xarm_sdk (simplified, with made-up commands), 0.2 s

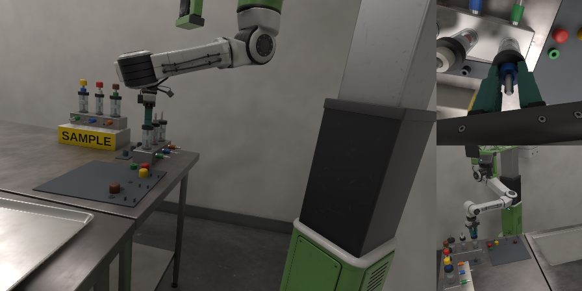R 701 216 181, 0 0 -100, -96 27 0, 25. Base. Camera -314 545 373, 79 -56 -24, -55 -83 12
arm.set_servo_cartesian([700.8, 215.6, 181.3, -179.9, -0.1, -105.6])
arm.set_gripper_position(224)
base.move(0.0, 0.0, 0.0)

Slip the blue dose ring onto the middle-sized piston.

arm.set_servo_cartesian([701.0, 215.7, 180.0, -179.9, 0.0, -105.6])
arm.set_gripper_position(332)
base.move(-0.1, 0.0, 0.0)
